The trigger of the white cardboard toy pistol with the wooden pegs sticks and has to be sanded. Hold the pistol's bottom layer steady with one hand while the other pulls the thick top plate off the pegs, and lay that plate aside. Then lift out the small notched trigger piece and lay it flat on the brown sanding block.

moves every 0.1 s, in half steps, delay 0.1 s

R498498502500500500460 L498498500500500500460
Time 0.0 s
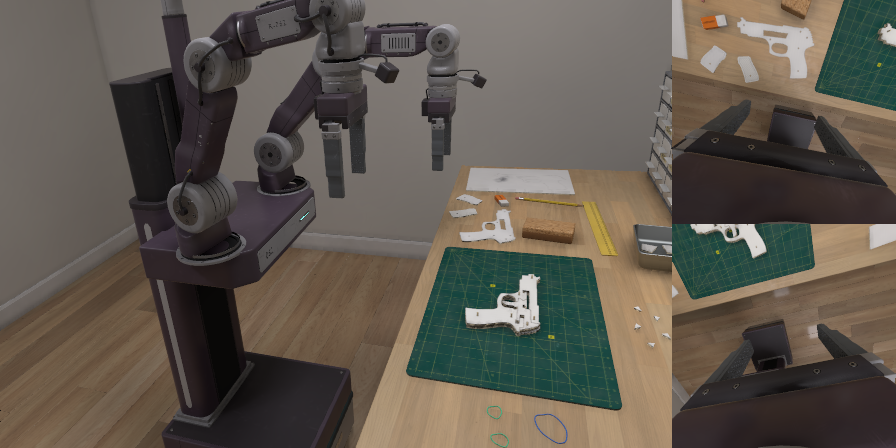C524 R500575458500600500468500405110e447525486 L556597547500600500467500405110e497536570

R508506500 L503502484496504496460
R522520497500500498500 L510510458490510490460
R538536494498498496500 L517516433483518483460
R551546490498498496500 L520520415479522479460
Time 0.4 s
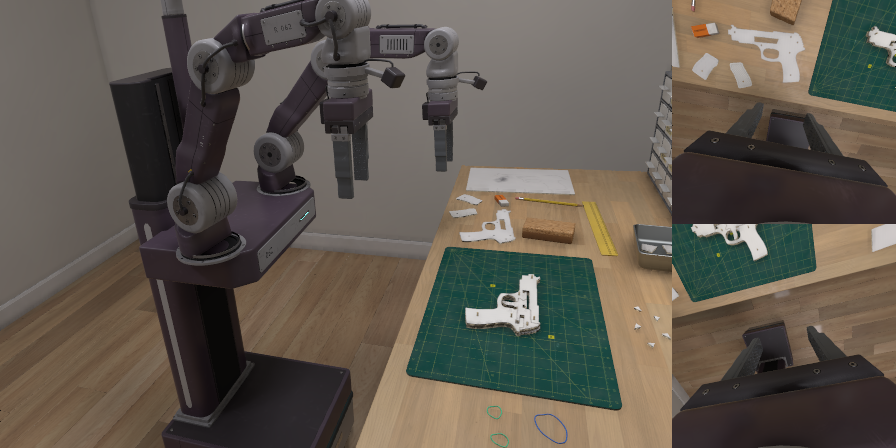C524 R505579457501600500468500405070e449526485 L558599539506600494461497408042e496536569

R559552491498498496500 L522520407477524477460
R560554491498500494500 L524520405477524475500
R562556491498500494500 L524520405475524475500
R563556489498498494500 L523520405475524475500
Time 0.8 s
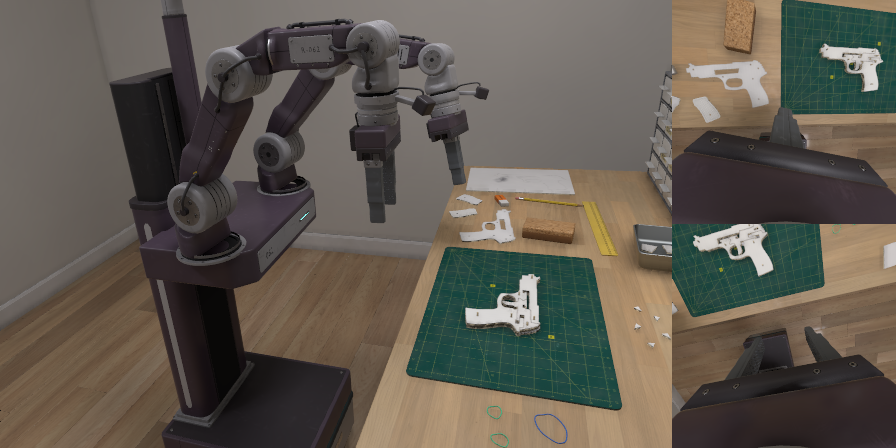C524 R518591455503600499469500405070e458531482 L563604519520595476444491417000e494535566

R563556489498498494500 L523522405475524475500
R562556491498498494500 L524522405475524475500
R560558491498498492500 L524522407475524475500
R560558491 L524524407477524477500
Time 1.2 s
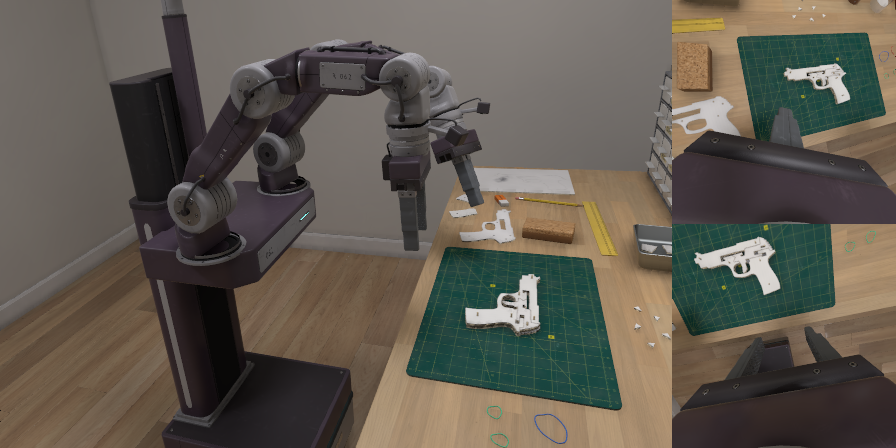C524 R531603452506600498470500405070e468538479 L568609499529585456429489430000e495538562

R559558489498498494500 L522526407477524477500
R559560489498498494500 L524528407475524475500
R557562491496498492500 L524530409475524475500
R552564492 L524532411475524475500
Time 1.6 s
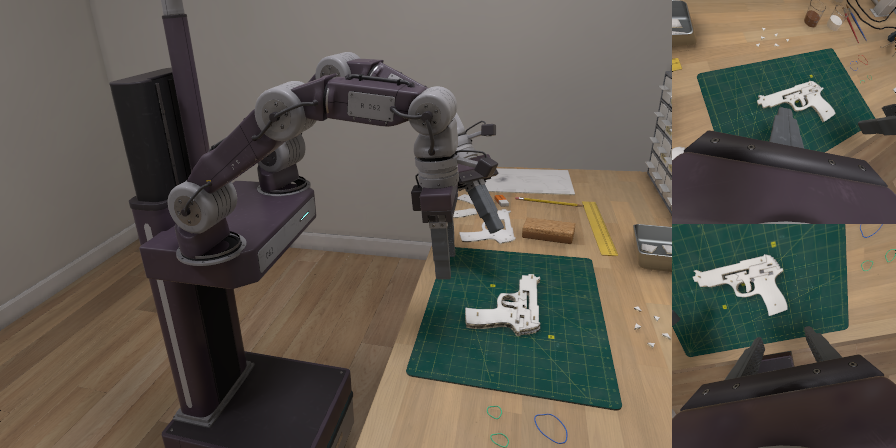C524 R543617450510599497471500404070e477548476 L573616480532572438416491446000e501546556

R546560494498500494500 L522538417475524475500
R536554494498500494500 L520544423477522477500
R524544495 L515542443481518481500
R512534499498498496500 L510536464485514483500
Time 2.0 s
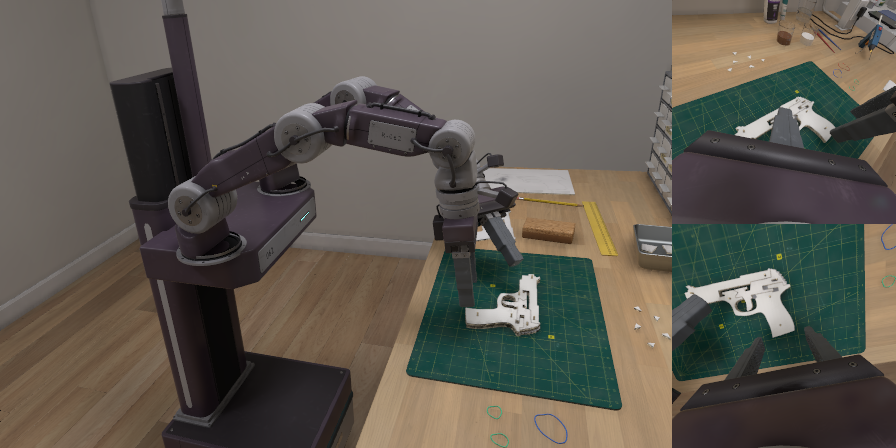C524 R551629448512599496471500404070e483557475 L577625464531557424408497461000e508560550

R504520500 L505522484488508489500
L502508496494504496500
hold
R498498502
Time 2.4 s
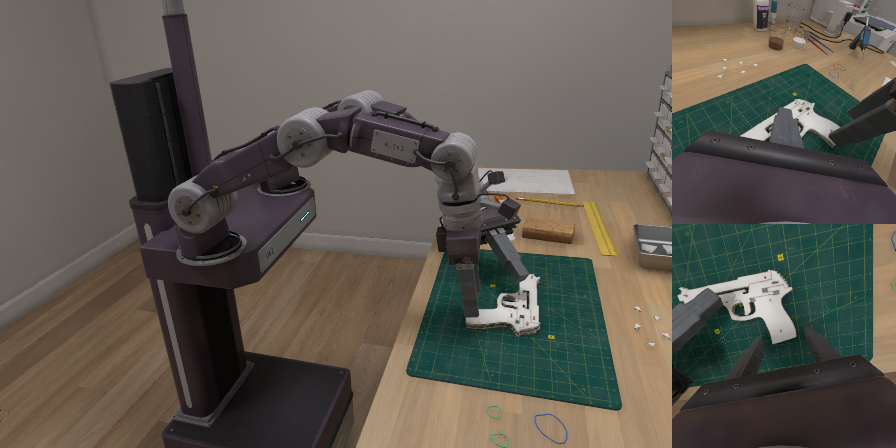C524 R552631448514599496472500404070e483557475 L578628461530552420407500464000e510565549

L498500502
hold
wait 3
R498496502 L496496502
L494496502
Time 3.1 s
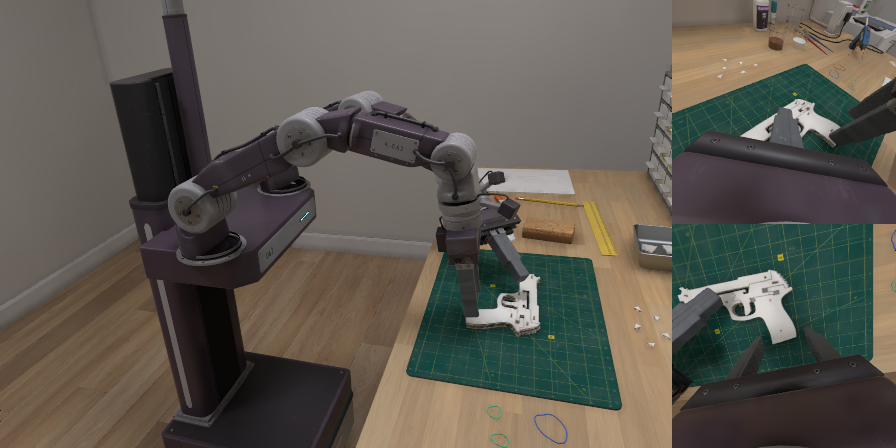C524 R552631448514599496472500404070e483557475 L578629461530552420407500464000e510564549

hold
L498498502
hold
R498502502 L500502504
R500514502 L500514504
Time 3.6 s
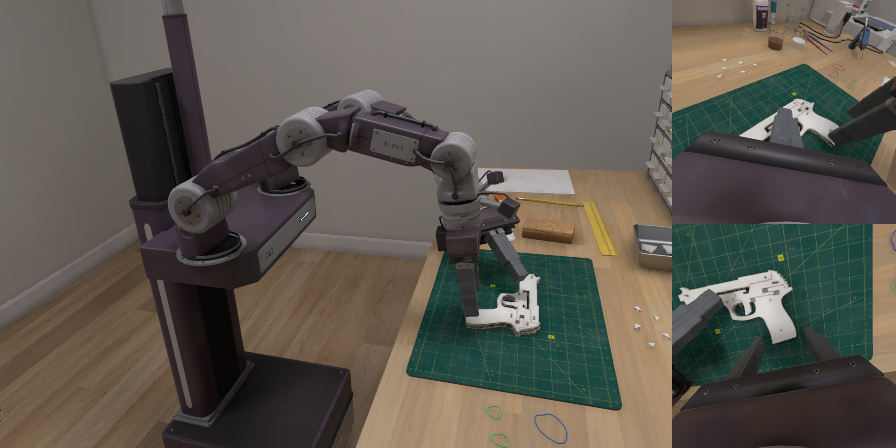C524 R552631448514599496472500404070e483557475 L577628462530552420407500464000e510564549

R502526504 L498526504
R502528504 L498528502
R500524502 L498520502
R498518502 L498514502
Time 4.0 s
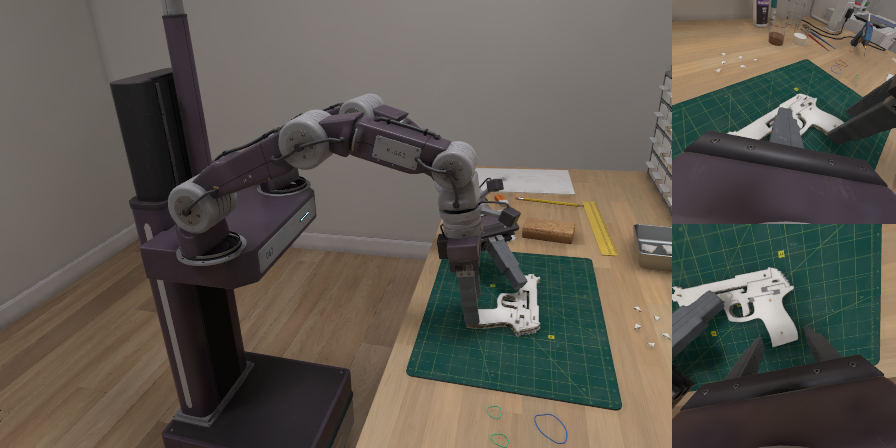C524 R552636449513599496472500404070e484559475 L578634462530552420407500464000e511567548

R498512502 L498512502
R498506502 L498512504
R500502500
hold
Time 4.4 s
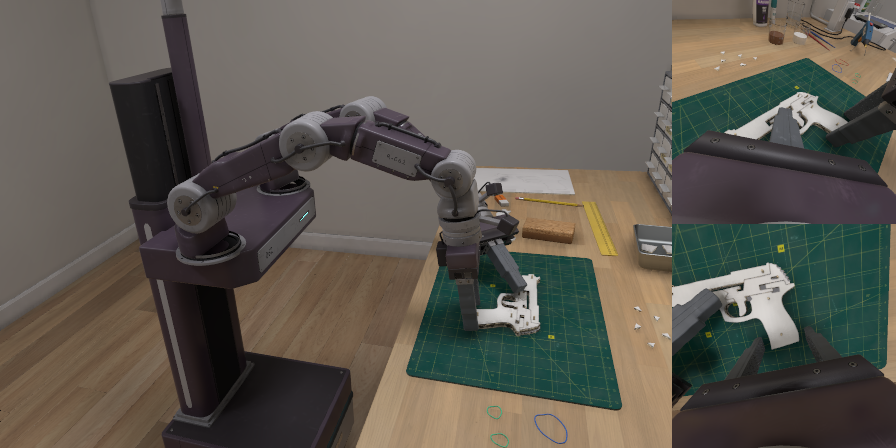C524 R552639449514599496472500404070e485560475 L577634462531551419406500465000e511568548

R500500500500500500460
R500498500500500500460
R500498502500500500460
R500498502500500500460
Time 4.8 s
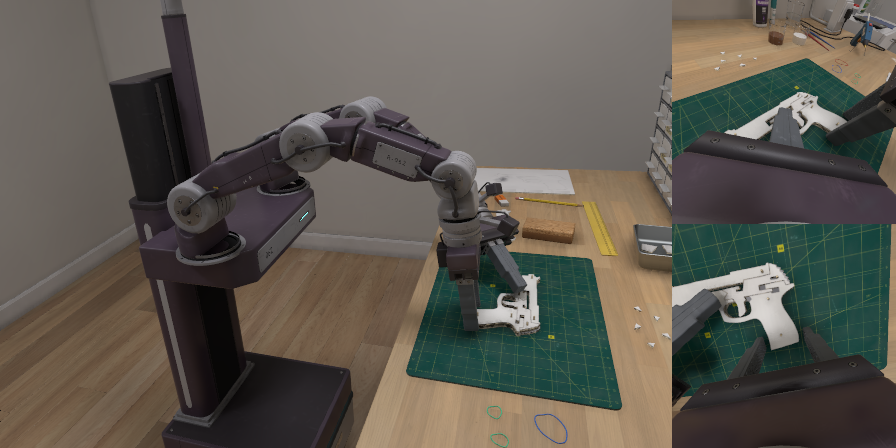C524 R552639449514599496472500404048e485560474 L578634462531550419406500465000e511568548

R500498500500500500490
R500498500500500500490
R500498500500500500490
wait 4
R500496502
R500494502
R500492502
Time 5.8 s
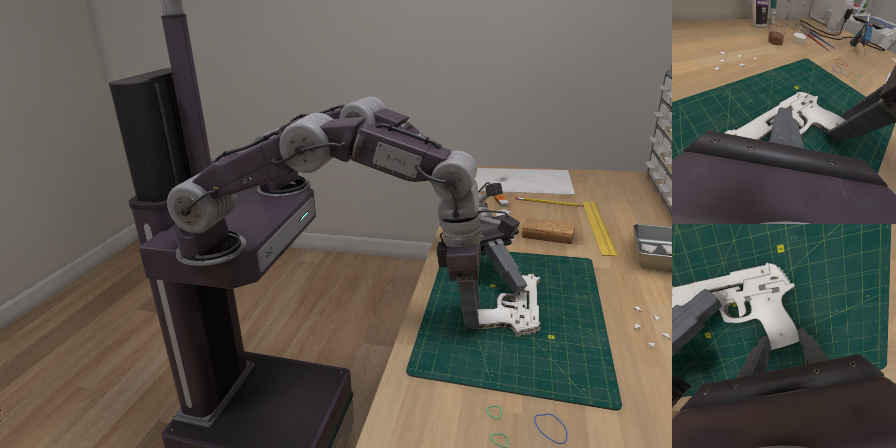C524 R552639449514599496472500404048e485560474 L578634462531550419406500465000e511568548

R500494500 L498508504
R500496500 L498496504
R500496500 L500482504
R498490502 L498464506
